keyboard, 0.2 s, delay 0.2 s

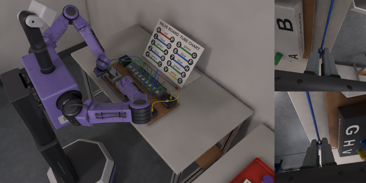R -26 1176 836, 24 92 -31, 79 0 61, 11. L -265 1175 1154, -21 93 31, -81 1 -58, 11. Base. Camera 2045, -1 76 65, 100 2 0

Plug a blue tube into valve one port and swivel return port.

R> a2 r43 w7 i1 e7 j1 x11 L> d7 r44 w4 k3 l3 x11
